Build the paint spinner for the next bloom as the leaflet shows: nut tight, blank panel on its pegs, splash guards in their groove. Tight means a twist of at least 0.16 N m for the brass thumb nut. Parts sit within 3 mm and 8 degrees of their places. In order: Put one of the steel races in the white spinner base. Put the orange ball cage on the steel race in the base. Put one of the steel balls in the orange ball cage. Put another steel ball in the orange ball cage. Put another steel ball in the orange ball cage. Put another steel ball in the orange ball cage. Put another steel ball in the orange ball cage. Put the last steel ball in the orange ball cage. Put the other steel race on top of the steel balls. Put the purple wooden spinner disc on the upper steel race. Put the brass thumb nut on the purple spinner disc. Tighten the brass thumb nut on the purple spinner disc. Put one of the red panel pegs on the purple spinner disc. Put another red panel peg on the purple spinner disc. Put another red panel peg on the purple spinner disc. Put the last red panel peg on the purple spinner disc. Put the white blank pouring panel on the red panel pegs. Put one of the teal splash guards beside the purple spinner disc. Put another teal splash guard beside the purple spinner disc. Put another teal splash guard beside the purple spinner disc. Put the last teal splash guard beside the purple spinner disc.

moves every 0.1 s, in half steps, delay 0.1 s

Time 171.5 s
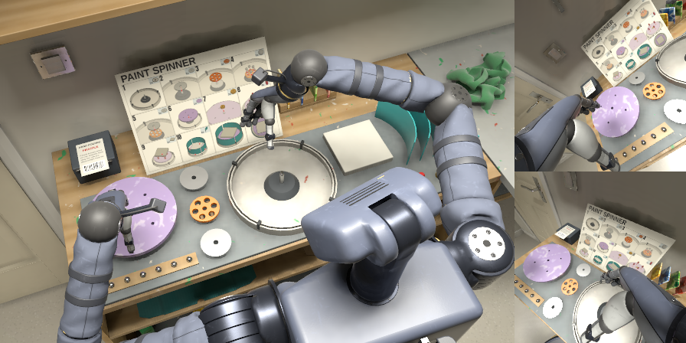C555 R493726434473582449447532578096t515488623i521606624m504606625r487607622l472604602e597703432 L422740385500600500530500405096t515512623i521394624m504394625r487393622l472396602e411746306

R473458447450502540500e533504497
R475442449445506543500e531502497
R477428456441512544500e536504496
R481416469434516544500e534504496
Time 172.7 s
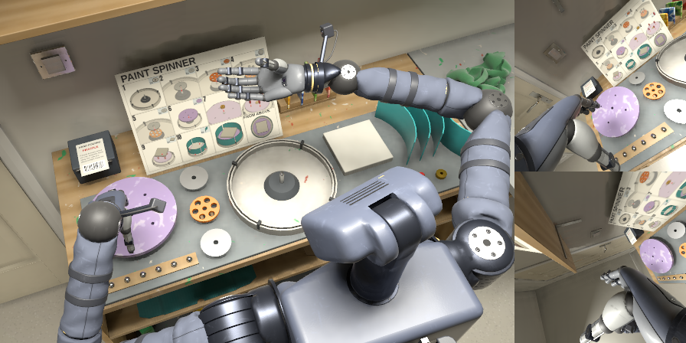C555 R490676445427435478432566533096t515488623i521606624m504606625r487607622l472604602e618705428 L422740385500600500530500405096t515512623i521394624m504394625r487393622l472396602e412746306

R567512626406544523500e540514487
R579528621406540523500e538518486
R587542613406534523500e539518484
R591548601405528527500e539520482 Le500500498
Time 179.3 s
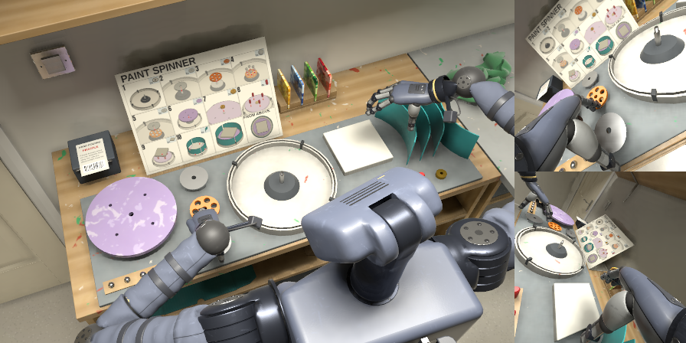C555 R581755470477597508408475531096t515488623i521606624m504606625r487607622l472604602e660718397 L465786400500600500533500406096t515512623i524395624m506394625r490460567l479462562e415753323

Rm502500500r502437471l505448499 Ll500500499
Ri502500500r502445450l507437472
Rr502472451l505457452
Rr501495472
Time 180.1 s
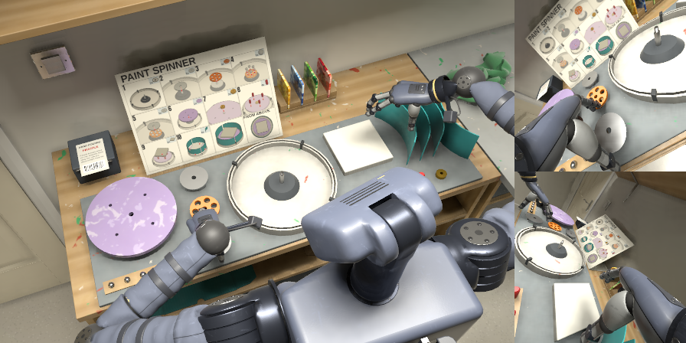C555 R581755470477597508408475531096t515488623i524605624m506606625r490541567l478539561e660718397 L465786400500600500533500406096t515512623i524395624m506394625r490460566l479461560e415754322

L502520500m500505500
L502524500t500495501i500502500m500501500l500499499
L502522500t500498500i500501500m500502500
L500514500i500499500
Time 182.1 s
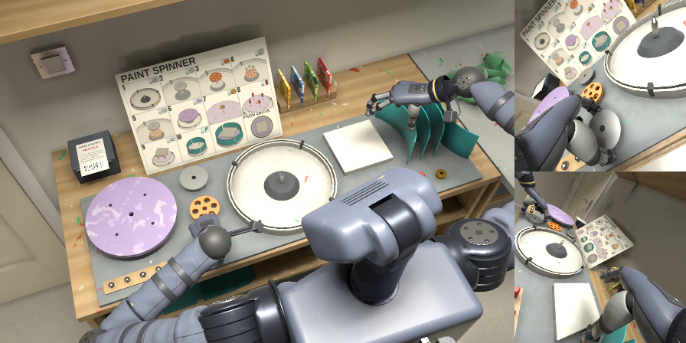C555 R581755470477597508408475531096t515488623i524605624m506606625r490540566l479539560e660718397 L466792400500600500533500406073t515496624i524409626m506408625r490460565l479461558e416755321

Li499510500m500510499r500500497l501500498
Ll501500498
Li499508500r500500497l500500498
Lt500483499r500500497l500500498
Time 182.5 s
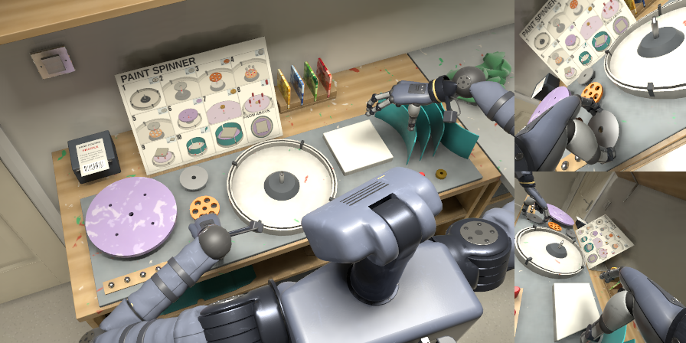C555 R581755470477597508408475531096t515488623i524605624m506606625r490540566l479539560e660718397 L466792400500600500533500406069t516494625i524411625m506409625r490460561l479460555e416755321

hold
Lr500499497l500499498
hold
hold
L500486500r500499499l500499499
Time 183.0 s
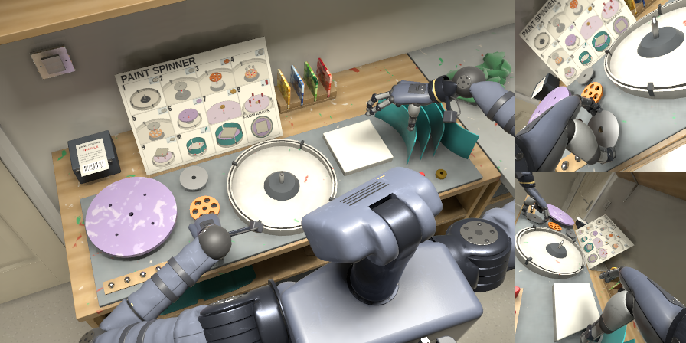C555 R581755470477597508408475531096t515488623i524605624m506606625r490540566l479539560e660718397 L466792400500600500533500406069t516494625i524411625m506409625r490459557l478460552e416755321

L500470500
L500442500
L503422503r500499499l500499499
L519418517
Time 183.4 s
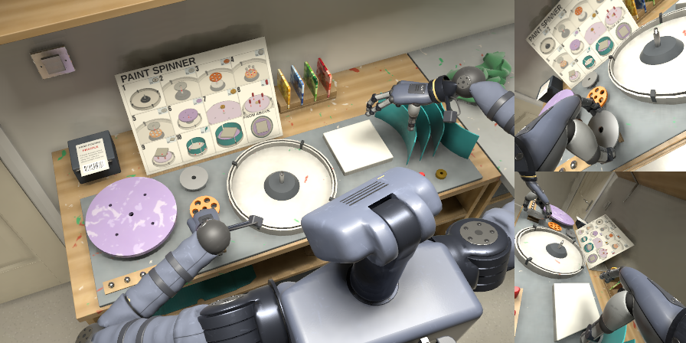C555 R580755470477597508408475531096t515488623i524605624m506606625r490540566l479539560e660718397 L466783400500600500533500406069t515494625i524411625m506409625r490459557l478459552e415754323

L535432535
L556456558
L574478572e565520620
L582492581e572514613
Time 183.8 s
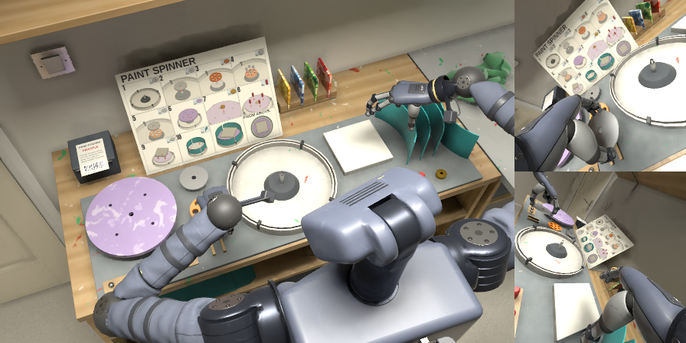C555 R580755470477597508408475531096t515488623i524605624m506606625r490540566l479539560e660718397 L477771411500600499533499406069t515494625i524411625m506409625r490458556l478458551e424757347

L582496581e575508602
L582498579e575504591
L580498578e576498581
L577500577e574492571
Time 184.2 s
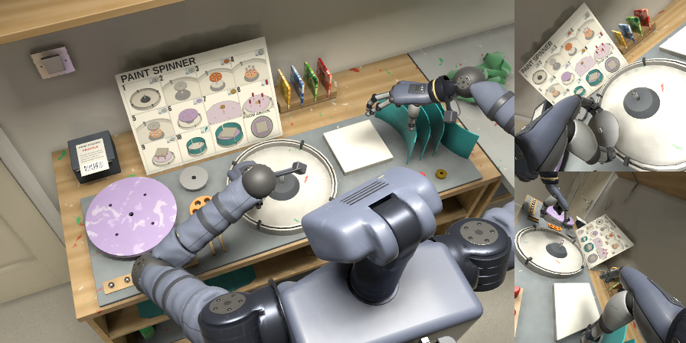C555 R581755470477597508408475531096t515488623i524605624m506606625r490540566l479539560e660718397 L494771429500600499533499406069t515494625i524411625m506409625r490458556l478458551e441758368

L574500572e570488559
L562502560e555482548
L547506546e530472538
L527512527e509474523
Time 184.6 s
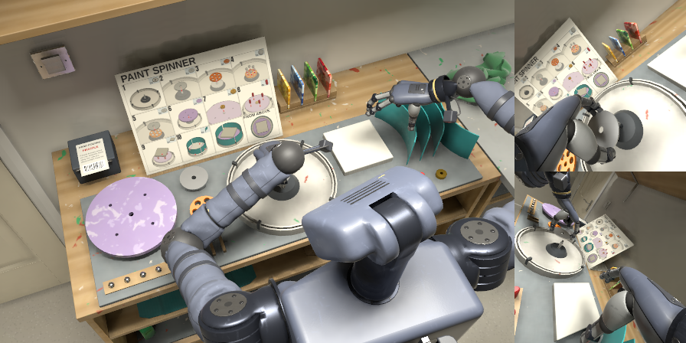C555 R581755470477597508408475531096t515488623i524605624m506606625r490540566l479539560e660718397 L507771441500600499533499406069t515494625i524411625m506409625r490458556l478458551e451755377

L511512513e498484510
L501510504e491490502
L498506500e489490502
Le494492501
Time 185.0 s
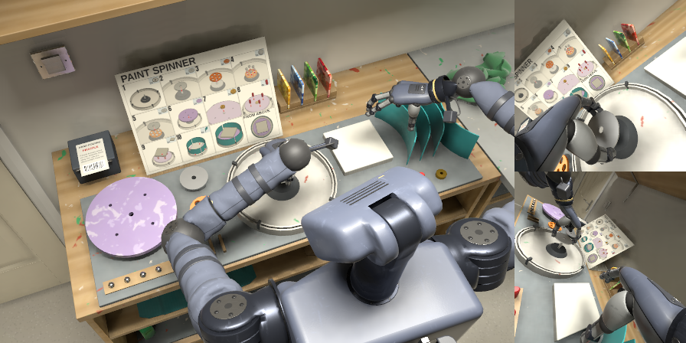C555 R581755470477597508408475531096t515488623i524605624m506606625r490540566l479539560e660718397 L509774444500600500533500406069t515494625i524411625m506409625r490458556l478458551e451750381

hold
hold
hold
L503502503500500502500
L505506503497500503500
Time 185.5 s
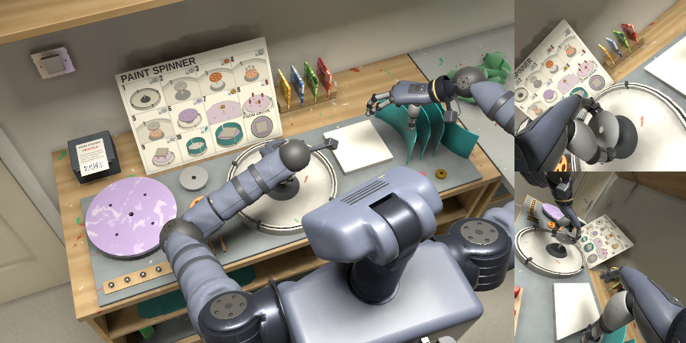C555 R581755470477597508408475531096t515488623i524605624m506606625r490540566l479539560e660718397 L509774444500600500533500406069t515494625i524411625m506409625r490458556l478458551e451750381

L506508501
L502508500
L500508500
L498508500
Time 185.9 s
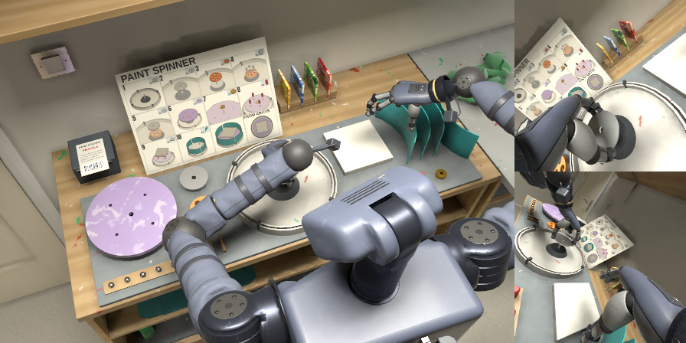C555 R581755470477597508408475531096t515488623i524605624m506606625r490540566l479539560e660718397 L510775444499600498533499406069t515494625i524411625m506409625r490458556l478458551e453750381

L500508500
L500506500
hold
hold
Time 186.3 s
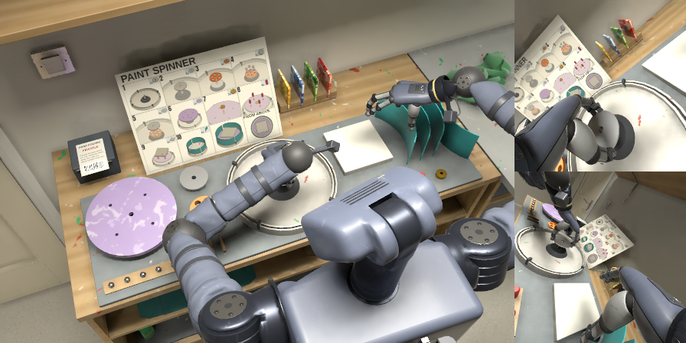C555 R581755470477597508408475531096t515488623i524605624m506606625r490540566l479539560e660718397 L510777444499600498533499406069t515494625i524411625m506409625r490458556l478458551e453751381

hold
L500500500
L500502500502500500500
L499504498
L499504498
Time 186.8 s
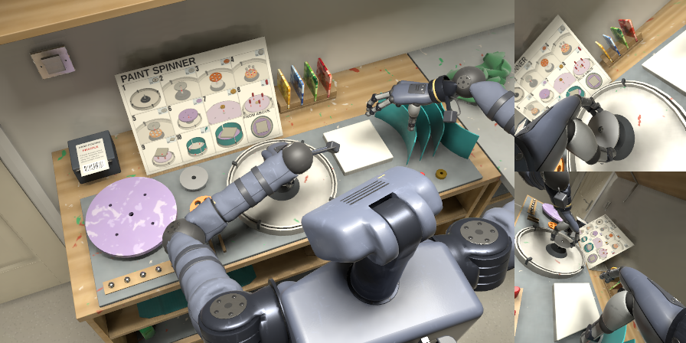C555 R581755470477597508408475531096t515488623i524605624m506606625r490540566l479539560e660718397 L510778444498600499533500406069t515494625i524411625m506409625r490458556l478458551e452752380

L500504500
L500506500
hold
L498502500
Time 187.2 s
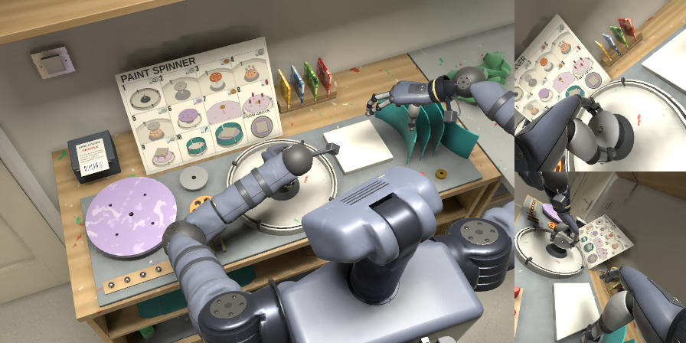C555 R581755470477597508408475531096t515488623i524605624m506606625r490540566l479539560e660718397 L510779444498600499533500406069t515494625i524411625m506409625r490458556l478458551e452752380

hold
L500500500
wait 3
L500508498
L500518498
L498526500
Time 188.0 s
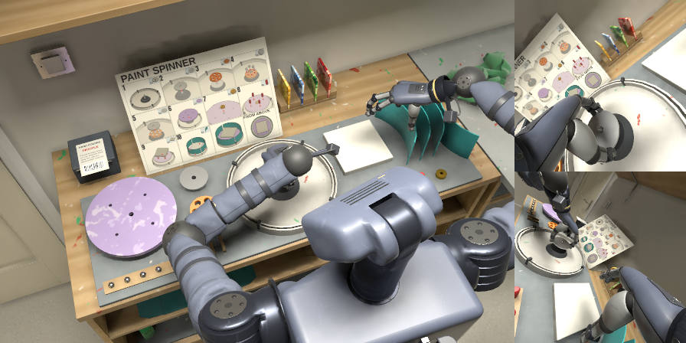C555 R581755470477597508408475531096t515488623i524605624m506606625r490540566l479539560e660718397 L510780444498600499533500406069t515494625i524411625m506409625r490458556l478458551e452753380

L498526500
L500524500
L500520500
L500512500
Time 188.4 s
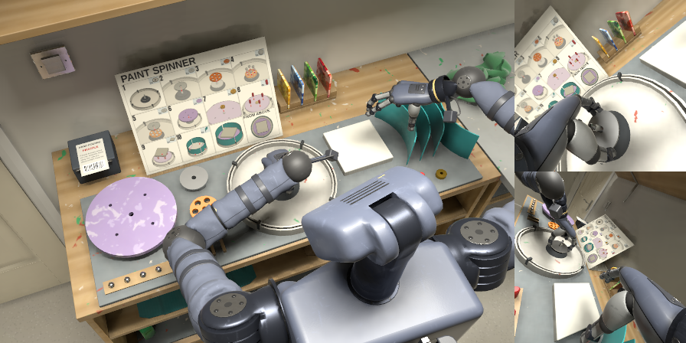C555 R581755470477597508408475531096t515488623i524605624m506606625r490540566l479539560e660718397 L510786444498600499533500406069t515494625i524411625m506409625r490458556l478458551e452755378

L500504500t502483499i498508500m500510500r499499500
hold
hold
Lt500492500i500504500m501505500
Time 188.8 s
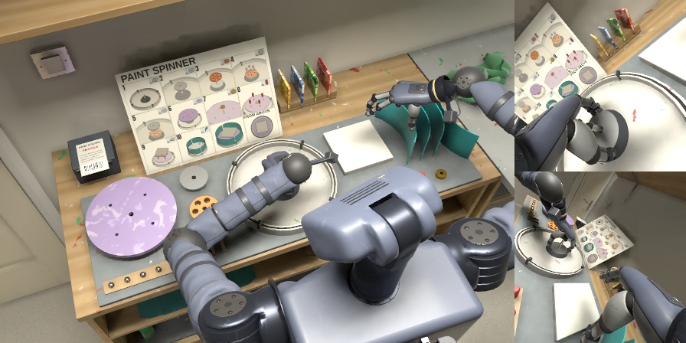C555 R581755470477597508408475531096t515488623i524605624m506606625r490540566l479539560e660718397 L510787444498600499533500406069t516494625i523411625m506409625r490457556l478458551e452756377

Lt499500500i501500500m500500499r501501500
Lt499501500i501498500m500498500
Lt499502500i500497500m500497500
Lt500503500i500496500m500496500
Lt500508500i500493500m500493500r500501502l500501501
Lt500508500i500494500m500496500r500501506l501503503
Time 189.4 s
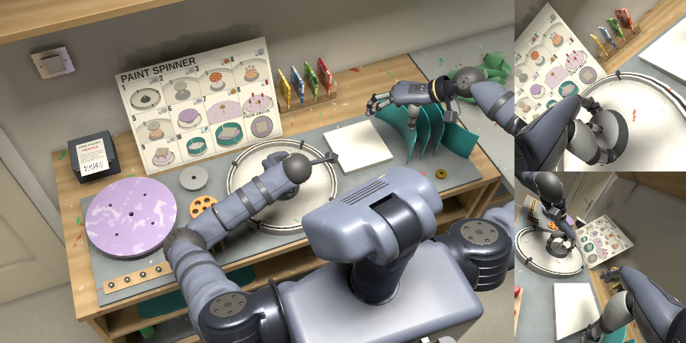C555 R581755470477597508408475531096t515488623i524605624m506606625r490540566l479539560e660718397 L510787444498600499533500406077t515497625i524407625m506405625r491458556l478458551e453756377

L498498500t500504500i499498500m501499500l501502506
L498486500t500505500i499496500m501497500l501501504
L495472497r499500502l500500502e492484508
L479460491i500497500m500497500r499500502l500500502
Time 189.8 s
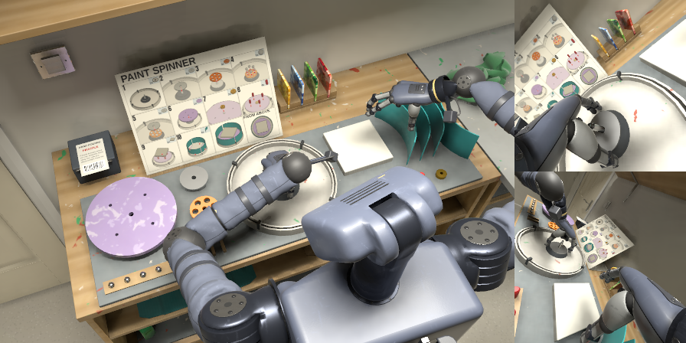C555 R581755470477597508408475531096t515488623i524605624m506606625r490540566l479539560e660718397 L510785444498600499533500406091t515506625i524400625m506401625r491459562l479460556e452755378

L457454484
L428464475r500500502
L407484466500498498500r500500502l500500502
L396496461e415494433
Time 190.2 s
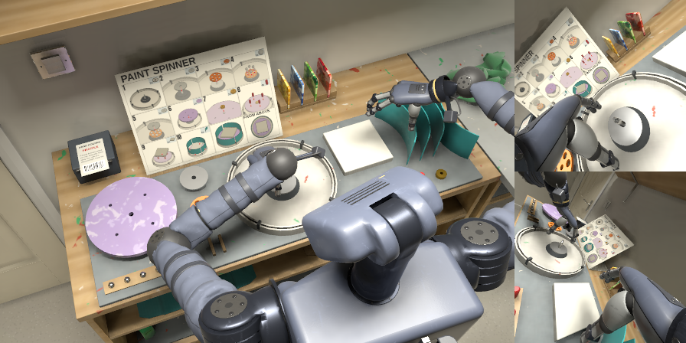C555 R581755470477597508408475531096t515488623i524605624m506606625r490540566l479539560e660718397 L499778440499600500533500406094t515508624i524399625m506399625r490459564l478460558e444752375

L394498463r500500502e414486427
L396500463
L396502463l501501501
L399504464500500498500
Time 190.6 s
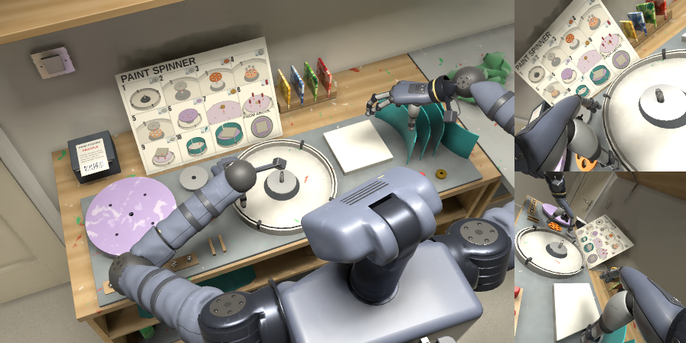C555 R581755470477597508408475531096t515488623i524605624m506606625r490540566l479539560e660718397 L476777432499600500534500406094t515508624i524399625m506399625r490459566l478460559e427750360

L407508466
L430522474
L455534483
L477534493
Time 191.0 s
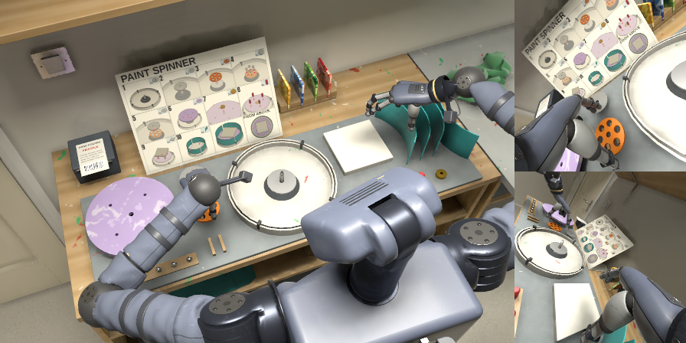C555 R580755470477597508408475531096t515488623i524605624m506606625r490540566l479539560e660718397 L458782425500600500534500406094t515508624i524399625m506399625r490459566l479461560e415747340

L492524498
L500514500
L502506500
hold
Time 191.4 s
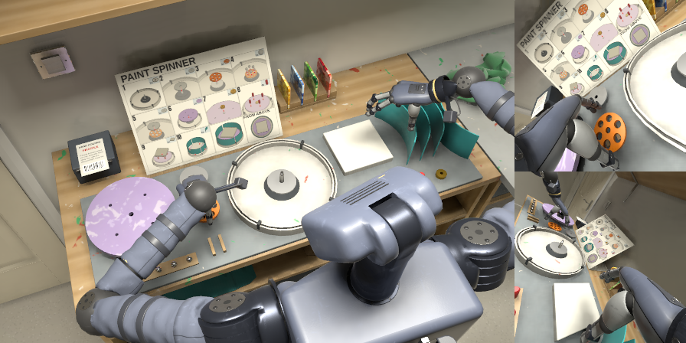C555 R581755470477597508408475531096t515488623i524605624m506606625r490540566l479539560e660718397 L457785425500600500534500406094t515508624i524399625m506399625r490459566l479461560e415748339

L500502500
hold
hold
L500512500t500497500i500503500m500503500e498498500
